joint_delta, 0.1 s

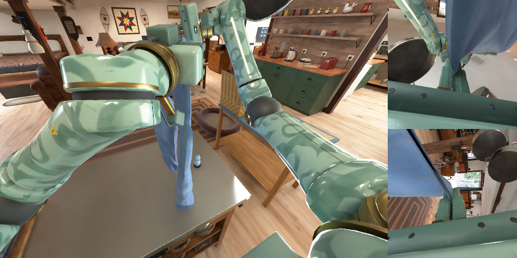R joints 79 23 -15 68 124 -103 -97, 584 -161 1584, 35 91 -23, 0 25 97, 4. L joints 76 -5 -57 117 33 -90 -100, 396 -167 1582, 73 -67 9, 68 74 0, 4. Torso joints 563. Base. Head -26 37. Camera 96 -37 1621, 72 -35 -60, -44 -90 0

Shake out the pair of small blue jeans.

R499501501500501501500496 L500498500500501498501497 B500500500 E501500
